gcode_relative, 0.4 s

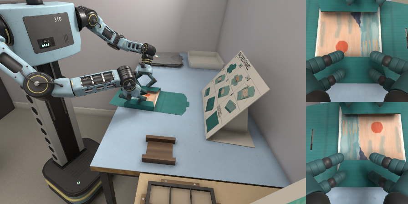R 436 164 36, -20 53 -83, 94 34 0, 38, tips 19 -27 112, 19 27 112, -19 27 112, -19 -27 112. L 410 277 37, 19 -53 -82, -94 -34 0, 38, tips 19 27 112, 19 -27 112, -19 -27 112, -19 28 112. Base. Camera 910 -458 532, -42 72 -56, 85 52 3

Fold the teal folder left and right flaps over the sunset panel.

T1 G91 G1 X-0.5 Y0.4 Z-0.1 A0.3 B-0.2 C-0.4 S38.1
T2 G91 G1 X0.0 Y0.0 Z0.0 A0.0 B0.0 C0.0 S38.7
